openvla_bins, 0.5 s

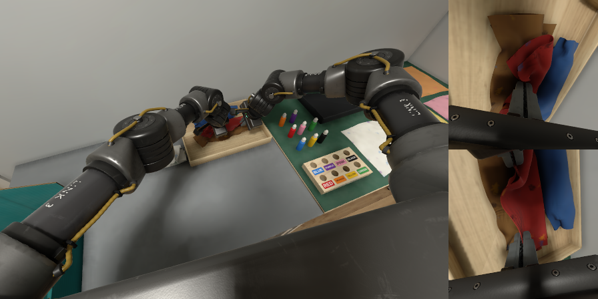R 85 -120 840, -23 20 95, -34 -94 11, 3. L -32 -94 825, -4 13 99, -34 -93 11, 3. Base. Head -14 55. Camera 673, 0 -57 -82

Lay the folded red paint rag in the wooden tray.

134 132 130 126 129 127 9 128 138 125 125 129 127 9 128 128 128 128 128
